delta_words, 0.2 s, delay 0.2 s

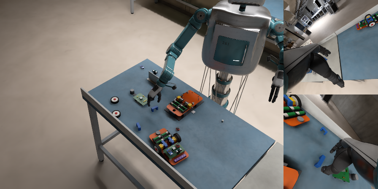R 76 1324 1298, 0 100 1, -87 1 -50, 38, tips 15 10 124, 15 83 125, 6 43 74. L 717 1062 1114, 0 100 0, 38 0 92, 96, tips 15 12 123, 21 -106 124, 4 -106 125. Base. Camera 1389, 0 69 72, 100 0 0

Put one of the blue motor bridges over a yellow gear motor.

R right 7 down 30 near 5 tipaway 0 close 3t500503500i500496500m500500500 L right 0
